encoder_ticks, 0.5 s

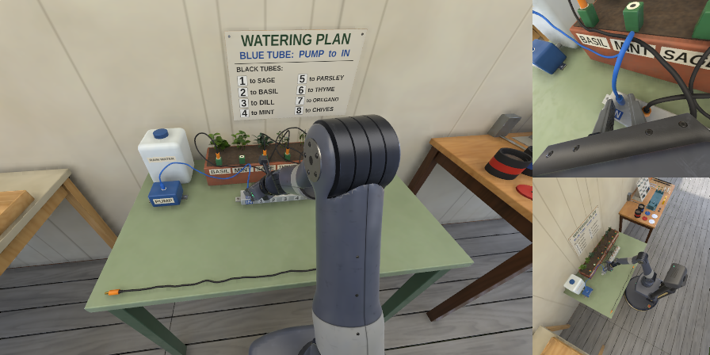R joints -6 34 98 75 25 -98, 592 149 49, 55 47 -68, 64 -76 -1, 25. Torso joints 375. Base. Head -6 41. Camera 25 145 609, 75 -7 -66, -10 -100 0
1980,2435,3160,2902,2337,932,25,375,0,0,2048,1983,2517

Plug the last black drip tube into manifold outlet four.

2016,2339,3193,2727,2400,1075,25,375,0,0,2048,1984,2517
